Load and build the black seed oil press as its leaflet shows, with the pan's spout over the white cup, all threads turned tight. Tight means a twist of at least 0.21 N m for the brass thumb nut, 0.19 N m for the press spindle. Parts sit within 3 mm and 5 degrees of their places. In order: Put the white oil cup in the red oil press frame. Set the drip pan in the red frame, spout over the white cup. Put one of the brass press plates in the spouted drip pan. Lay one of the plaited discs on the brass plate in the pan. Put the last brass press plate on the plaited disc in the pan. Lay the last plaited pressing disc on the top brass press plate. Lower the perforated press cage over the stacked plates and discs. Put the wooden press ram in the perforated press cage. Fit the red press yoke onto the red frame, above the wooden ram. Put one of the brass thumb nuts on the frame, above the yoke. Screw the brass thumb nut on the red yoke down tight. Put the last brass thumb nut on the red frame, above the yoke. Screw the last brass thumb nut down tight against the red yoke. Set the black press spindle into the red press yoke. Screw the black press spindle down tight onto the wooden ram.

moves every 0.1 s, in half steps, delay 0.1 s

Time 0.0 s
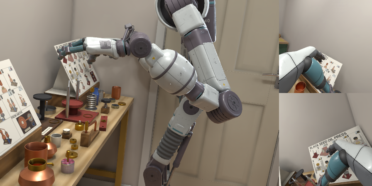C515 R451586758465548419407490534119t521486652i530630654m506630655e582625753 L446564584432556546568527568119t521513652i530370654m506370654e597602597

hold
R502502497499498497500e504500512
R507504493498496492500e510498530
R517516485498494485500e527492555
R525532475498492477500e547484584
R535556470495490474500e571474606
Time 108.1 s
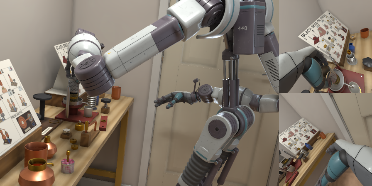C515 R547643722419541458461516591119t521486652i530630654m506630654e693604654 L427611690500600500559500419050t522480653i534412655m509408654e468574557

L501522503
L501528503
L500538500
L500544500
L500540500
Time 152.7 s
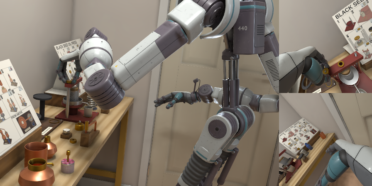C515 R547643722419541459461516591119t521486652i530630654m506630654e693604654 L424609672496600500599504485022t521465654i534422655m509422655e477586559

Lt501489497i499504498m499505498
Lt502480494i498508497m500509497
Lm499509496
L500500500500502500500i499510497m500509496
L500498500500514500500t502479494i498511497m499511496
L500496500500528500500t502477492i498512496
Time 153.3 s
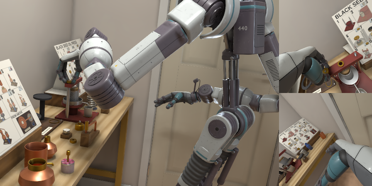C515 R547643722419541458461516591119t521486652i530630654m506630654e693604654 L424609672496600500598504483019t521462653i534424655m509423654e477585558

L500496500500536500500
L500498500503536499500t501474491i498513495m500512495
L500498500503536499500m500511495
L500498500500538500500
L502498501500538500500t497475492m500509496
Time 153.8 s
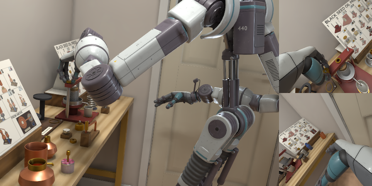C515 R547643722419541458461516591119t521486652i530630654m506630654e693604654 L423609672497600501588504453018t526462653i534423655m508425654e476579549

L501498503503536499500t495475491i498515495
L502498501503536499500
L502498501501538498500t492475491i498514496
L501498503500538500500
L502498504500538500500t489476491
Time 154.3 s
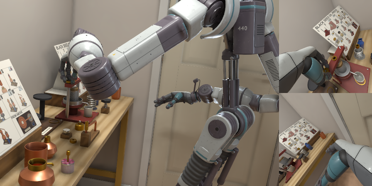C515 R547643722419541459461516591119t521486652i530630654m506630654e693604654 L423608672497600502568503427016t529461653i534424655m508426654e473572542

L503498502501538498500
L500500500501538498500
L497498498500538500500t490476491i498508497m500513494
L497498498500538500500
L495500497500538500500t487476491i499506497
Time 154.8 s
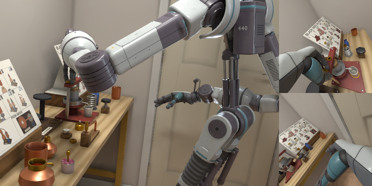C515 R547643722419541459461516591119t521486652i530630654m506630654e693604654 L424608673498600503540503409015t528461653i533429653m508423654e470565539

L493500496500538500500
L490500496500532500500
L489500495500528500500t484477491i499501500m500515494
L490500496502526501500
L489500498501526503500
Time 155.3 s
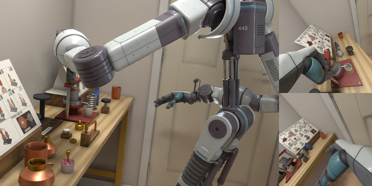C515 R547643722419541459461516591119t521486652i530630654m506630654e693604654 L425608672501600504513504401012t531459653i533431652m508422654e468562540

L488500497499526502500
L485500498499526502500t494477491i499506498
L485500498501524503500
L488500497501524503500
L488498497499524502500
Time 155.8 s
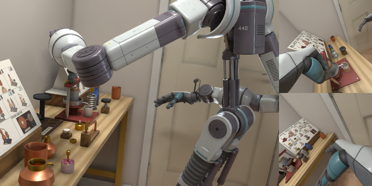C515 R547643722419541459461516591119t521486652i530630654m506630654e693604654 L425608672501600504491504401005t534454651i532432652m509424654e466562543

L487498499499524502500
hold
hold
L489498498
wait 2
Lt491486496i500504499m499510496
L489500498t489498499i500496501m500502498
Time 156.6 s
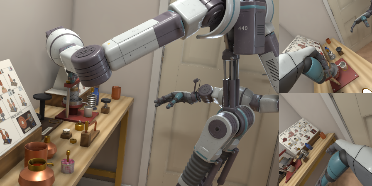C515 R547643722419541459461516591119t521486652i530630654m506630654e693604654 L425608672501600504478504403004t535453651i532432652m509425654e465563546

Lt488511502i501488502m500494500
Lt487515502m501491500
Lt489516502i501487501m501491500
Lt488510500m500495500
L498502499498502499500t495504500i500496500
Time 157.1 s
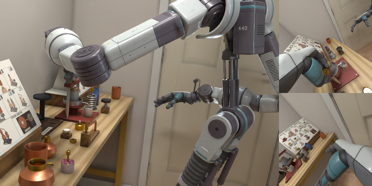C515 R547643722419541458461516591119t521486652i530630654m506630654e693603654 L424608672501600504478504403033t524469653i534418654m509415654e465563546

Lt498499500
Lt501497500m500501500
hold
Lt501499500
hold
L502500501500480500500
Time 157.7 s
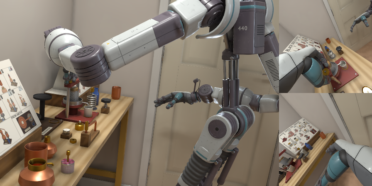C515 R547643722419541458461516591119t521486652i530630654m506630654e693603654 L424609672501600503477504403033t521469653i534415654m509415654e465563547

L502500501498446499500e524514470
L502500501499422497500e548556476
L503500499500414500500e565588494
L501502498501412503500e560580502
L498498499500428504500m500500501
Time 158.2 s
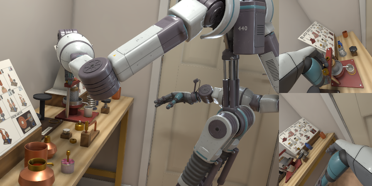C515 R547643722419541458461516591119t521486652i530630654m506630654e693603654 L424609672501600503533503406033t521469653i534416654m509415654e473573543

L497498501500462504500
hold
L500502500
hold
hold
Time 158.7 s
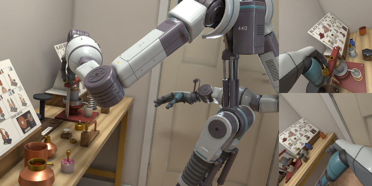C515 R547643722419541458461516591119t521486652i530630654m506630654e693604654 L423609672498600503555504417033t521469653i534416654m509415655e478579544

hold
Lt501497500i500502501m500504500
L501500498t501495500i500504501m500506500
Lt500495500i500505500
Lt500496500i500507500m500506500
Lt500496500i500507499m500501499
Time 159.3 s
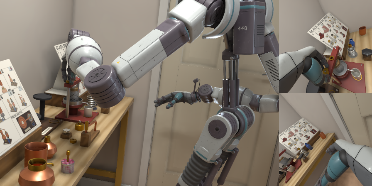C515 R547643722419541458461516591119t521486652i530630654m506630654e693604654 L424609672498600503555504417024t521465653i534420655m509420655e478579544

Lt500501500i500506500
Lt500496499i500503499m500504498
Lt501486496i499506498m500509497
L500502500500502500500t502477493i498510496m499512496
L500500500500512500500t502474491i498512495m499513495
L500498500500520500500t502481495i498509497m499509497
